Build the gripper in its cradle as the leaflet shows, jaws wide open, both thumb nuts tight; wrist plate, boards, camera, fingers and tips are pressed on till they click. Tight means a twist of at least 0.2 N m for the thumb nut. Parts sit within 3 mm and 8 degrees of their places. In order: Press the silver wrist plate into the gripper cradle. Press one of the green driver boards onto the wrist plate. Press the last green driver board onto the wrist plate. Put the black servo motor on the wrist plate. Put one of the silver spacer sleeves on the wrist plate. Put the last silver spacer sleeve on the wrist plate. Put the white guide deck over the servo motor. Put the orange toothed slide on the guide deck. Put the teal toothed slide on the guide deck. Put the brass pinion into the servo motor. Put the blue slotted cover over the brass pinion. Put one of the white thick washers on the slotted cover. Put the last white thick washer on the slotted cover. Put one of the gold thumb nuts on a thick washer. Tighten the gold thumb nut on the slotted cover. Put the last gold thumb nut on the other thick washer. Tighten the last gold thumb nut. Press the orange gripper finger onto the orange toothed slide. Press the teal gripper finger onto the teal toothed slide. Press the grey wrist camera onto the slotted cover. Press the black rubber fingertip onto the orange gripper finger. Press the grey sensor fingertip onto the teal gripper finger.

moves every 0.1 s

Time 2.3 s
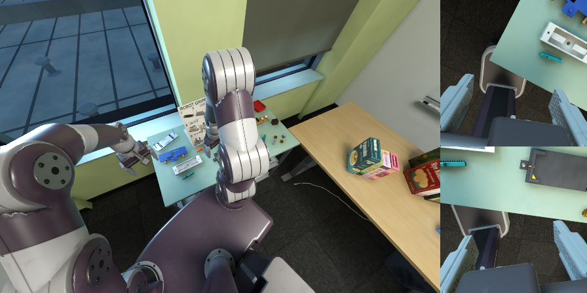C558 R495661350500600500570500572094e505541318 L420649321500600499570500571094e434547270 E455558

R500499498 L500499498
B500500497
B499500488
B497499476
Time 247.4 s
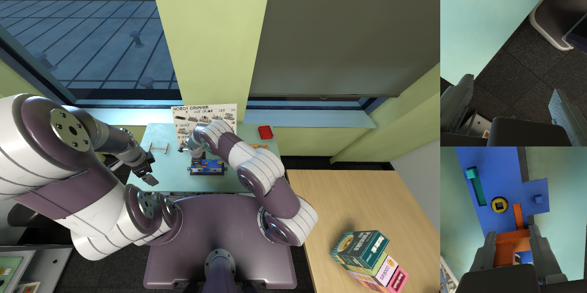C558 R470705350500600500500500400037e500592319 L430645311500600499549499413094e451532274 E500558

R502500499
R501500498
R500502498
R499504498
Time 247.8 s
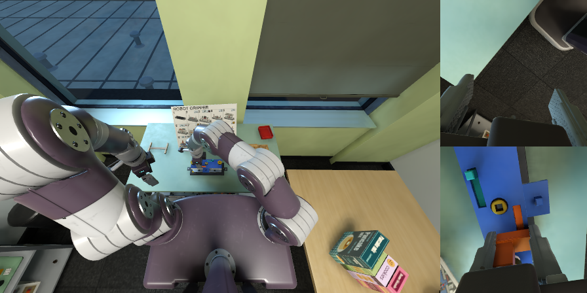C558 R470705350500600500500500400037e499592319 L430645311500600499549499413094e451532274 E500558

R500505498
R501505498
hold
hold
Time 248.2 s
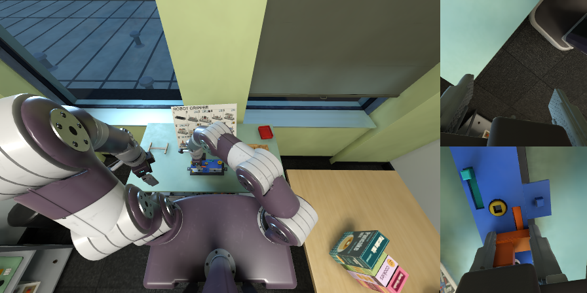C558 R470707350500600500500500400037e499594319 L430645311500600499549499413094e451532273 E500558

R501503498
R501505498
R501507498
R501508498
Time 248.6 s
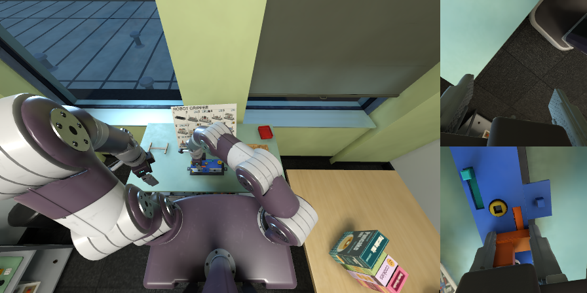C558 R469707350500600500500500400037e498594320 L430645311500600499549500413094e450532274 E500558

R501508498
hold
R501505498
R501502498
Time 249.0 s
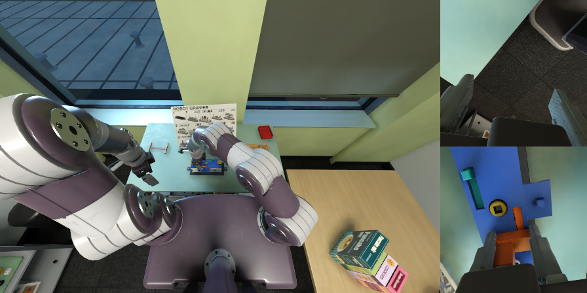C558 R469707350500600500500500400037e499594320 L430645311500600499549499413094e450532274 E500558

hold
hold
hold
R501499498
R501497498
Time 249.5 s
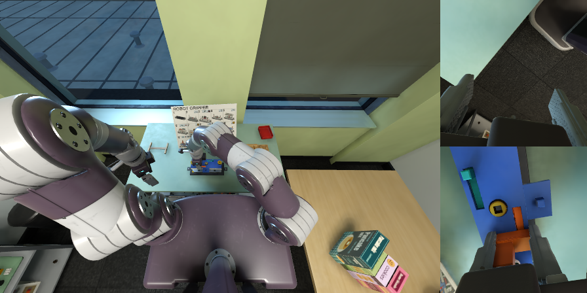C558 R470707350500600500500500400037e499594320 L430645311500600499549499413094e451532273 E500558

R501496498
hold
hold
R501498498
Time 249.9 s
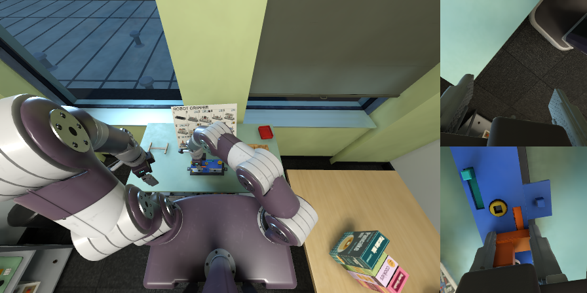C558 R470707349500600500500500400037e499594319 L431645311500600499549499413094e451532273 E500558

R501499498499500500513
hold
hold
hold
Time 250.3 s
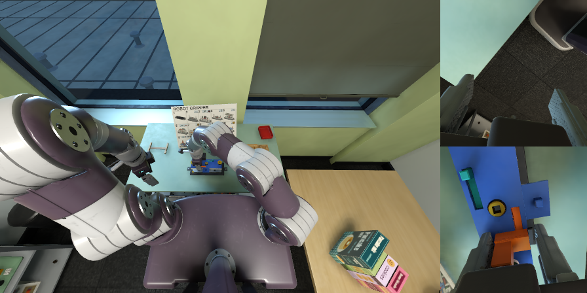C558 R470707350500600499500499400050e499594320 L430645311500600499549499413094e451532274 E500558

R501498499
R501491499
R501482499
R501471499
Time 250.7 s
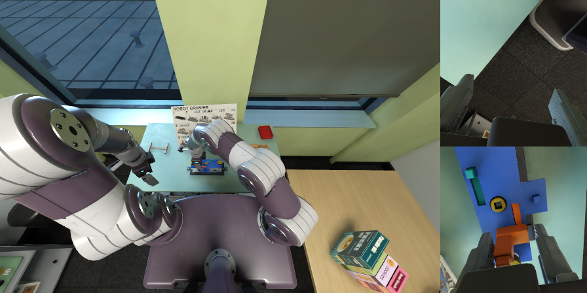C558 R470702349500600499500499400050e500591319 L431645311500600499549499413094e451532273 E500558

R503465499
R515469499500502500500
R530477498500505500500
R547489498500509500500
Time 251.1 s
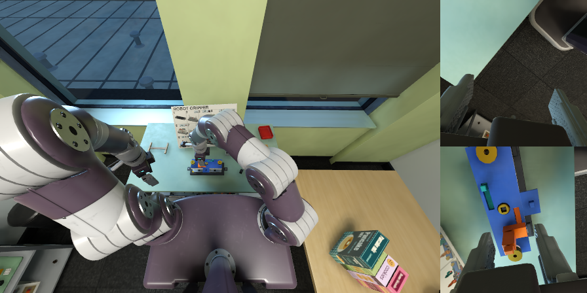C558 R478691349499600500495500400050e505579317 L431645311500600499549499413094e451532274 E500558

R558500498500511499500
R564506498499514499500
R564508497499515500508e534496508 Le500499500
R563510497500516500500e535499508
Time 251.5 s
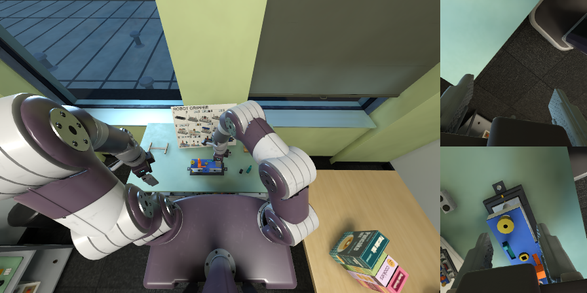C558 R504693349499600499475499403058e518574320 L430645311500600499549499413094e450532274 E500558

R563511497500517499500e534501510
R563512497500517499500e536503511
R562513498500516499500
R561514498500515499500
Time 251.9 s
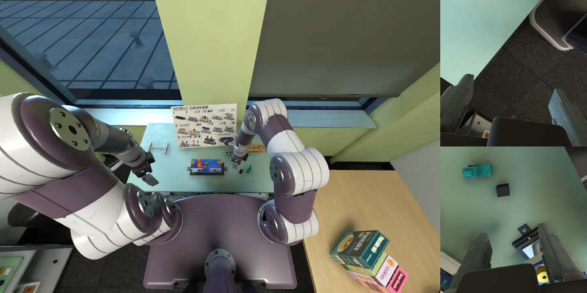C558 R529699349499600499453499412058e534575325 L430645311500600499549499413094e450532274 E500558

R558515497500513499500
R551516497501510499500
R541516498501507499500
R525514499500505499500
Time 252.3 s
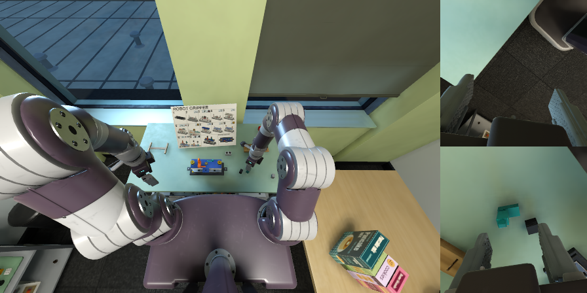C558 R548705348498600500442499419058e548580328 L430645311500600499549499413094e450532274 E500558

R512513499
R504508499
hold
hold
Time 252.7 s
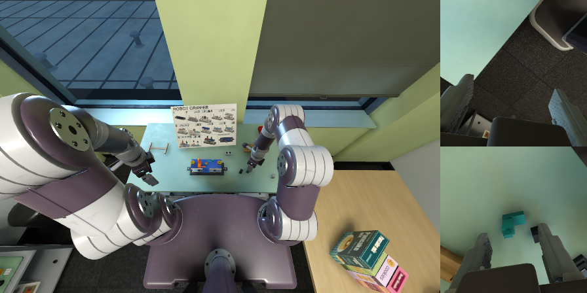C558 R550708348499600499440499420058e551583330 L430645311500600499549499413094e450532274 E500558

hold
hold
hold
hold
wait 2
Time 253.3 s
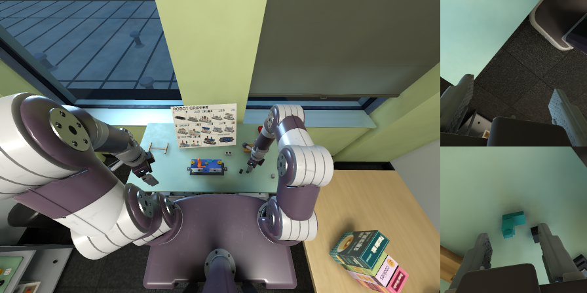C558 R550708348499600499440499420058e550583330 L430645311500600499549499413094e450532274 E500558

R497506501
R495514503
R495524504
R497532503
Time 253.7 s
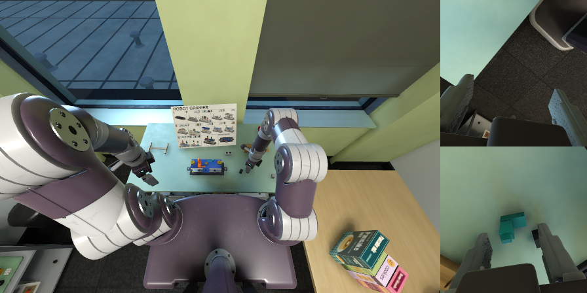C558 R548716349499600499440499420058e549589332 L430645311500600499549500413094e450532274 E500558

R498534501
R499530500
R500522499
R500514499
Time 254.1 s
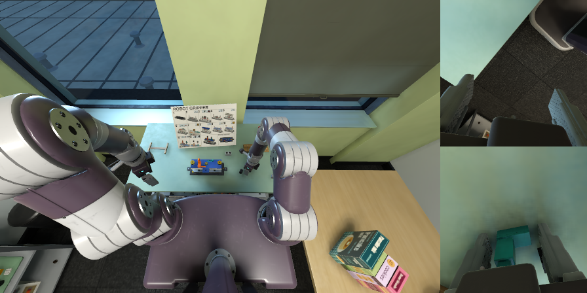C558 R548728350499600499440499420058e549601335 L430645311500600499549500413094e450532273 E500558

R500506499
hold
hold
R500499499501500500460
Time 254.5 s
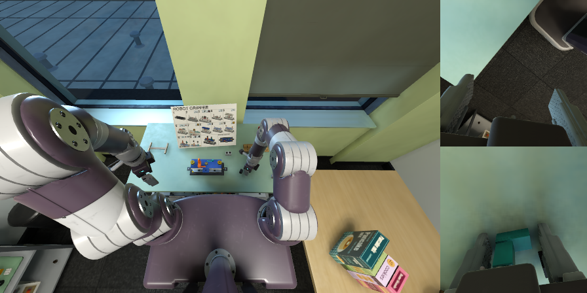C558 R548729350499600499440499420057e549603335 L430645311500600499549499413094e450532274 E500558

R500500499501500500460
R500499499500500500460
R501499500500500500490
R501499500500500500490
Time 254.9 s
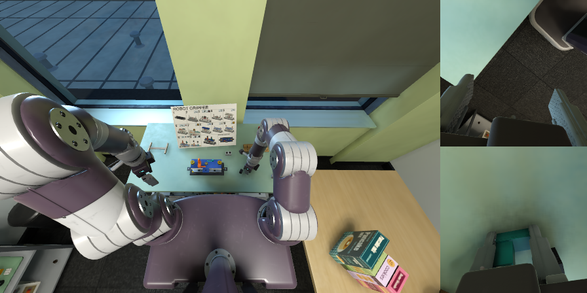C558 R548729350499600500440499420037e549603335 L430645311500600499549499413094e450532274 E500558

R500500499500500500490
hold
hold
hold
hold
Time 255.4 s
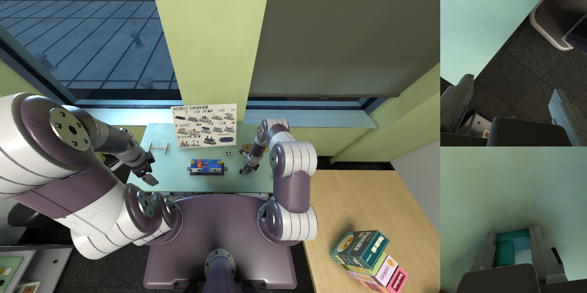C558 R548729350499600500440500420037e549603335 L430645311500600499549499413094e450532274 E500558

R500491499
R500482499500499500500
R499473499500495500500
R496468499500488500500
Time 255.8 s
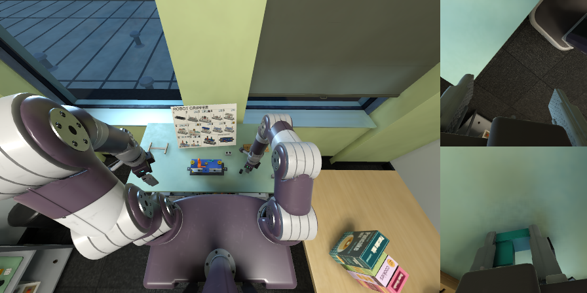C558 R547721349499600500445500417037e549596334 L430645311500600499549499413094e450532273 E500558

R487468500500475500500
R479472502500463500500
R475477502499456500500
R475481502499454500500
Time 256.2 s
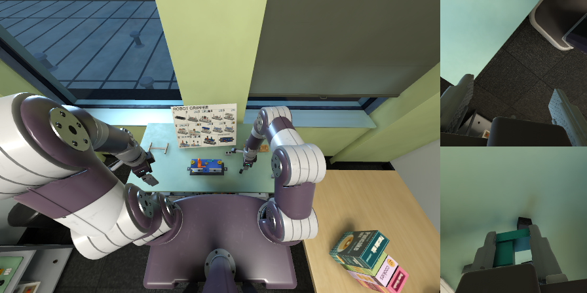C558 R539710350500600500495500400037e543586331 L430645311500600499549499413094e450532274 E500558

R475484502500452500500
R475486501500450500500
R476487501500451501500
R477488501500451501500
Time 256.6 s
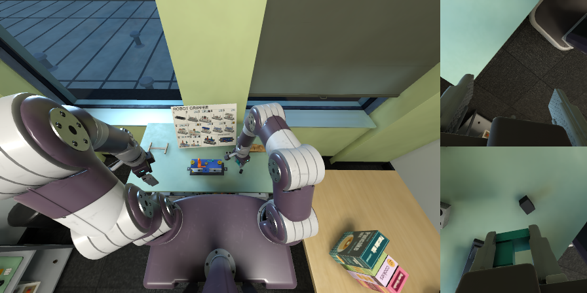C558 R529704351500600500562500422037e535581328 L430645311500600499549499413094e450532274 E500558

R477489502500451500500
R477490502500450500500
R477491501500451500500
R477491501500450501500
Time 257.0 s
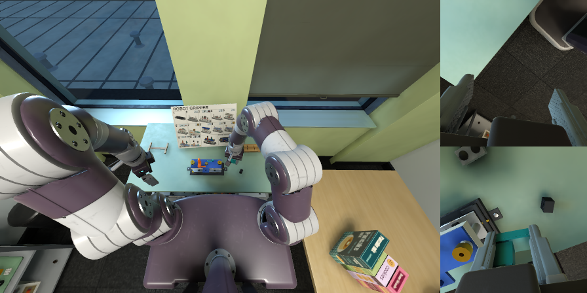C558 R519700352500600500599500483037e529579326 L430645311500600499549499413094e450532274 E500558

R477491501500451501500
R476491502500451500500
R476492501500451500500
R475493501500451500500
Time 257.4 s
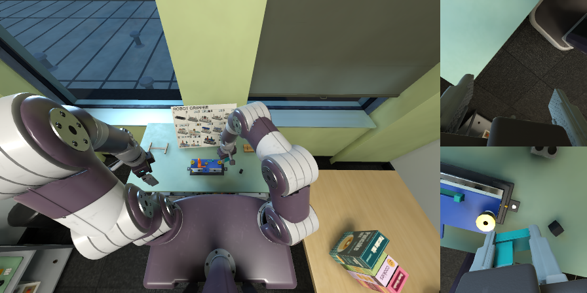C558 R508697353500600500585500553037e523577324 L430645311500600499549499413094e450532274 E500558

R473494502500451500500
R472495502500452500500
R470497502500454501500
R470500502500457501500
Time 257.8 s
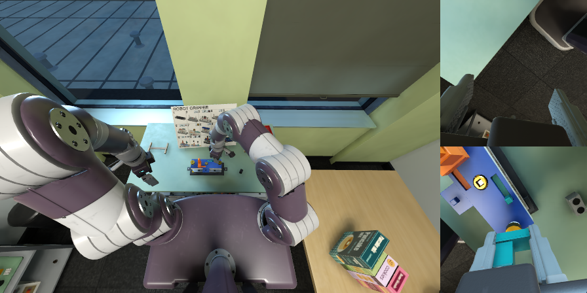C558 R496695354500600499532501595037e517579322 L430645311500600499549499413094e451532274 E500558

R475507502500465501500
R482513501500474501500
R491516500501486501500
R498514500501495501500
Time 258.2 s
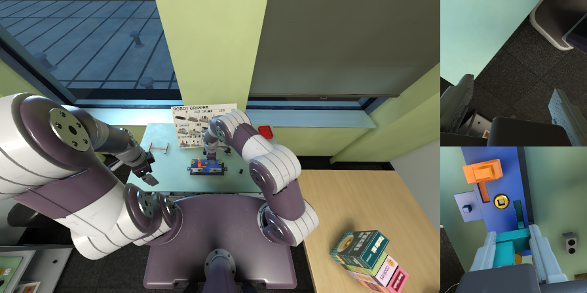C558 R489701355500600499500501600037e512585323 L430645311500600499549499413094e451532274 E500558

R501508499
R502502499
hold
hold
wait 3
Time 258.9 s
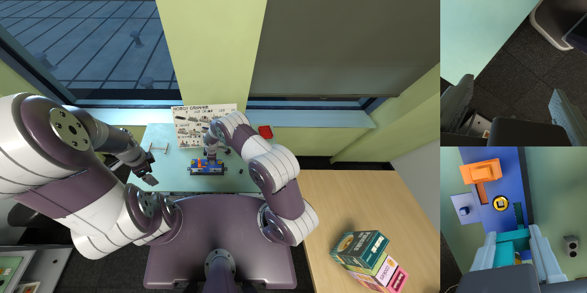C558 R489703355499600500500500600037e511586324 L430645311500600499549499413094e451532274 E500558

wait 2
R503502498500500499500
R503504498
R502504499
R500502499
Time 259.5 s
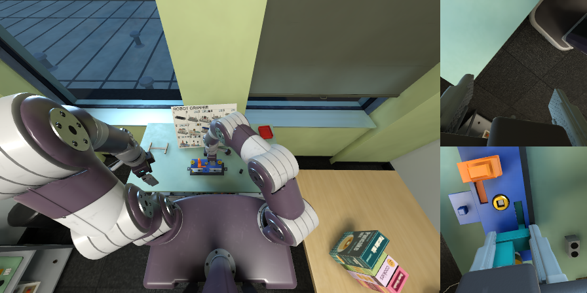C558 R490704354500600499500501600037e511588324 L430645311500600499549499413094e451532274 E500558

R500501499
R500501499
hold
R500501500
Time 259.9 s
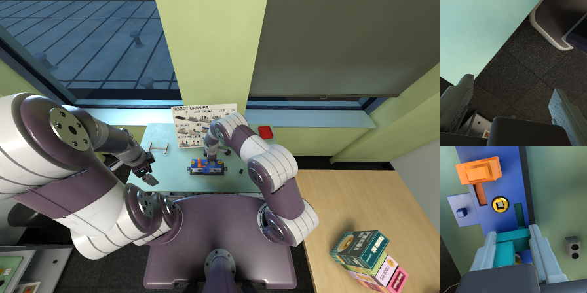C558 R490705354500600499500501600037e511588324 L430645311500600499549499413094e451532274 E500558

R501504500
R501508500
R501506500
hold
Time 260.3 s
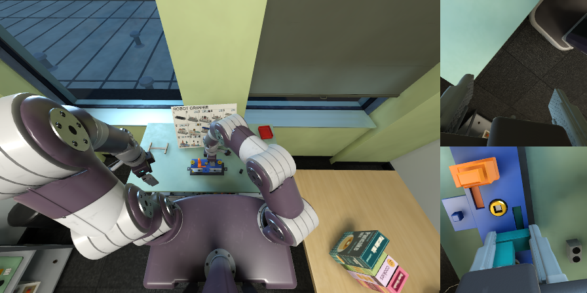C558 R490707355500600499500501600037e510590325 L430645311500600499549499413094e451532274 E500558

hold
R501503499
R501505499
R501507499
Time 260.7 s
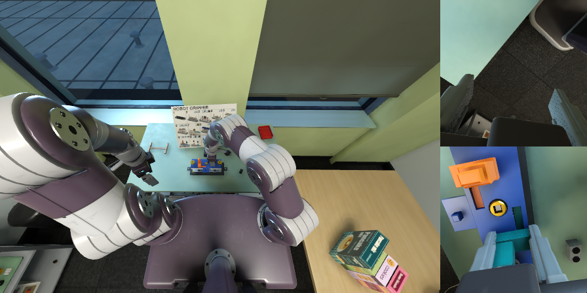C558 R490707355500600500500500600037e510591325 L430645311500600499549500413094e450532274 E500558

R501508499
hold
hold
R501505499
R501502499
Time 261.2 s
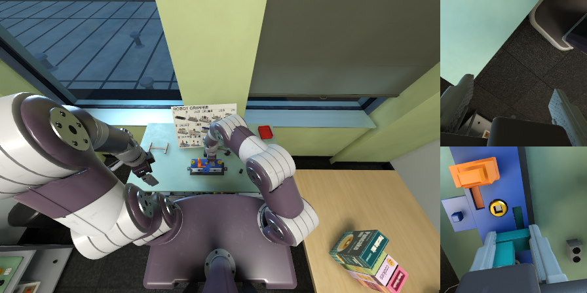C558 R490707355501600500500500600037e510591325 L430645311500600499549500413094e450532274 E500558

hold
hold
hold
R501499499
R501497499
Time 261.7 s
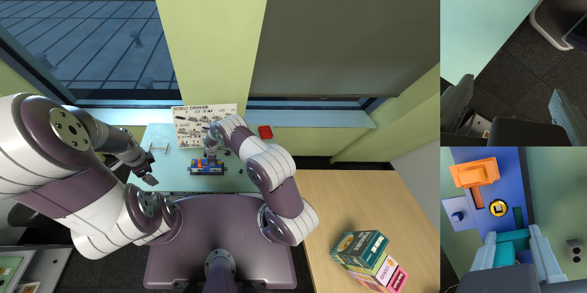C558 R490707355501600500500500600037e510590325 L430645311500600499549499413094e450532274 E500558

hold
hold
hold
R501498500
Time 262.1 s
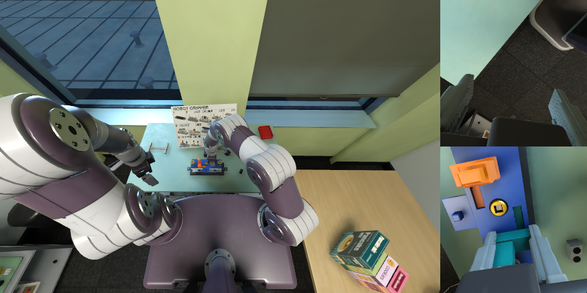C558 R490707355501600499500501600037e510590324 L430645311500600499549499413094e451532273 E500558

R501500500500501500513
hold
hold
hold
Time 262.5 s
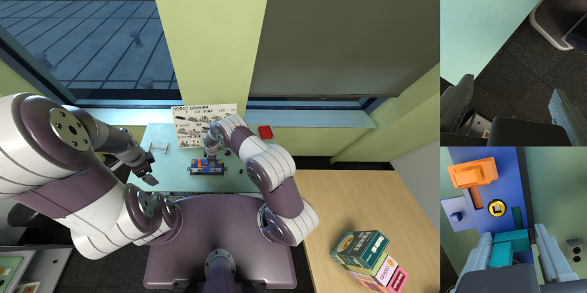C558 R490707355501600499501501600050e510591325 L430645311500600499549499413094e451532274 E500558

R501498498 L502500500500500500460
R501491498 L507502504500501500460
R501481499 L514506509500501500460
R501471499 L525512518500502500500
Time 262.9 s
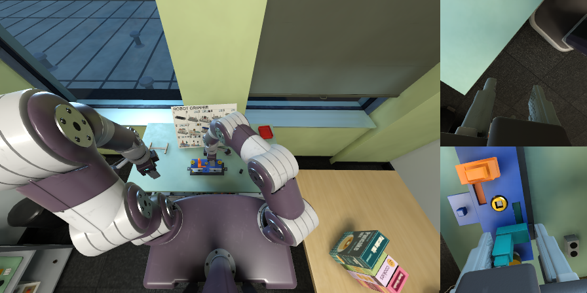C558 R490702355501600499501501600050e511587324 L434647314500600499548499412042e450533276 E500558

R502464498 L534518525500503500500
R509460495500500500500 L542522531501505499500
R518458491500501500500 L546525534501506499500
R531457484500503500500 L548526535501507499500
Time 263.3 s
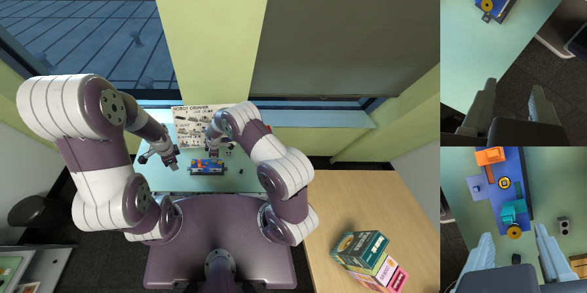C558 R495685353500600500502500600050e516573319 L451657328499600498541499409042e453537292 E500558

R541456479499504500500 L549527536501507499500
R546458476499504500500 L548527535501508499500
R547458475499505499540 L548528535501508498500
R547459475499505499540 L547528535501508498500
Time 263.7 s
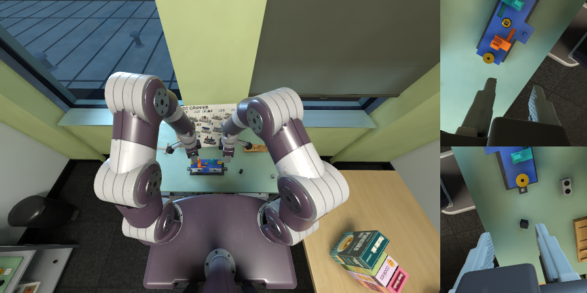C558 R513668343499600501508499600068e529555308 L470669343499600498531498405042e462548311 E500558

R547460475499505499540 L546529535502509499500
R547461475499505499511 L546530536502509499500
R545464476499505499500 L546530535501508498500
R538469479e520480468 L545531535501508498500
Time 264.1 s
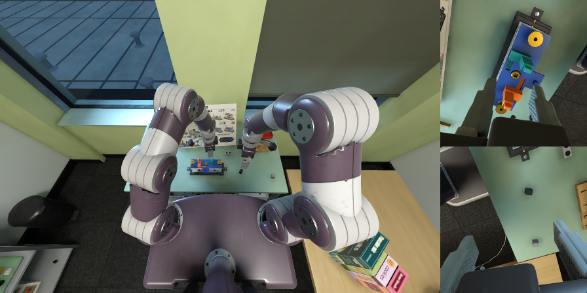C558 R532652334498600501515499599094e542542291 L489682358499600498519498402042e475563323 E500558

R531474483498502499500 L544533535501508499500
R522482488 L543534534501508499500
R515488492499501498500 L542536533501508499500
R507494494 L540538532502507499500
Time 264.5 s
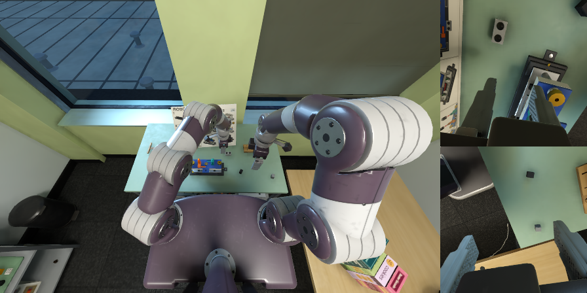C558 R540646330499600500517500599094e546538282 L507698373499600498508498400042e486584332 E500558

L536538528502505498500
L528537522502504498500
R499499499 L519533516501503499500
Re499493508 L510526508501502499500e503528502
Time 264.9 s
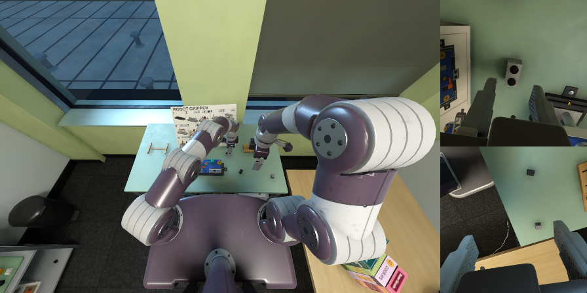C558 R540646330500600500517500599094e546538281 L517712381499600498502498400042e492608335 E500558

L504518503
L500510500
hold
L500499499
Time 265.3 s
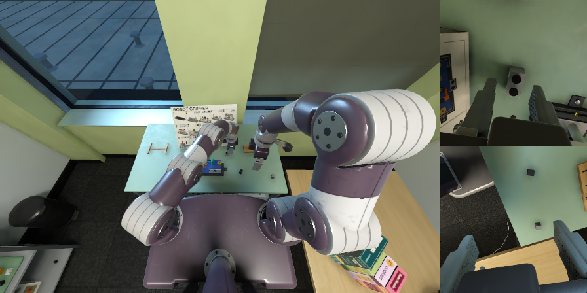C558 R540646330500600499517500599094e546537283 L518716381500600499502499400042e492614336 E500558

hold
hold
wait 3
R498499498
hold
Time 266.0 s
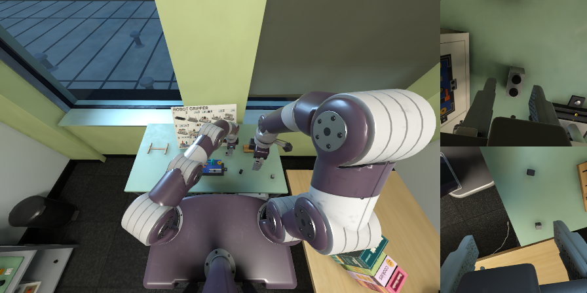C558 R540646330500600499517501599094e546537283 L518716382500600499502499400042e492614336 E500558

hold
hold
L495505497
L492512496
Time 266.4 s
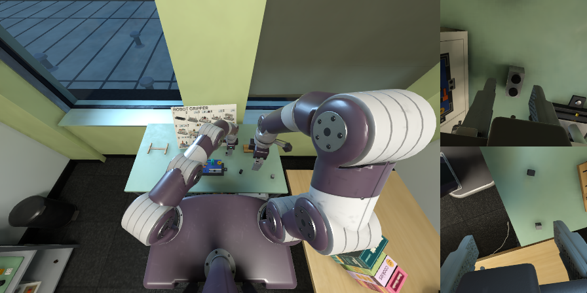C558 R540646330500600499517501599094e546537283 L517718381500600499502499400042e492614336 E500558

L492521496
L495526497
L498523498
L499515499501500500500
